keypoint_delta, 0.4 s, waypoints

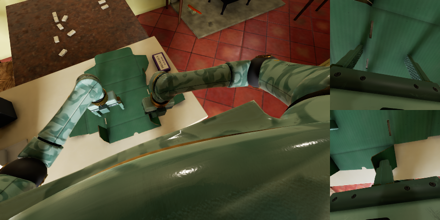R -47 568 217, -22 97 -8, 91 23 34, 0. L -255 613 255, 0 100 1, 94 0 34, 100. Base. Camera 628, 0 92 39, 100 0 0

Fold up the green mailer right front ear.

R479539493491497496491499496 L500511498506500501498501497 B500500500
